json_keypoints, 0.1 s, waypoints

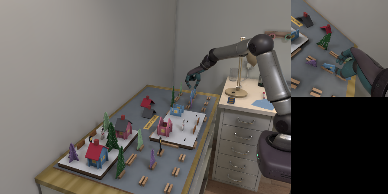R 545 -333 117, 0 1 -100, 100 0 0, 16, tips 15 32 124, 24 62 125, 7 62 125, -10 40 66, -22 39 60. Base. Camera 282 1044 631, 36 -85 -39, -92 -39 0
{"arm": {"points": [544.8, -333.4, 237.2, 527.5, -332.6, 117.2, 563.0, -332.7, 117.3], "thumb": [15.5, 31.6, 124.1], "index": [23.6, 62.0, 125.1], "middle": [6.8, 62.3, 124.9], "ring": [-10.1, 39.9, 66.2], "little": [-21.6, 38.9, 59.7]}, "base": [0.0, 0.0, 0.000]}

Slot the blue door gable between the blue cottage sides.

{"arm": {"points": [544.4, -334.4, 233.3, 527.3, -333.9, 113.2, 563.1, -333.9, 113.5], "thumb": [15.4, 30.9, 124.0], "index": [23.6, 62.7, 125.2], "middle": [6.5, 61.8, 124.6], "little": [-21.4, 39.2, 58.9]}, "base": [0.2, 0.0, 0.000]}
